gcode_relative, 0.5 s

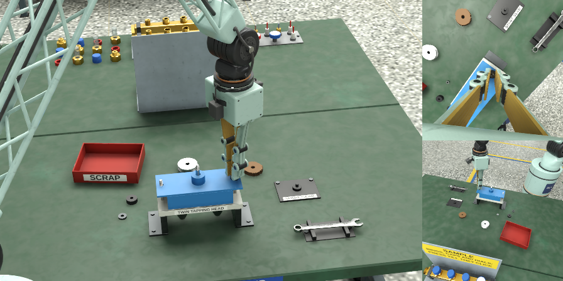R 43 -699 155, 0 0 -100, -99 15 0, 12. Base. Camera -879 233 1137, 60 -56 -57, -69 -72 -3

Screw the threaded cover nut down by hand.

G91 G1 X0.0 Y0.0 Z0.0 A0.0 B0.0 C-44.5 S0.0
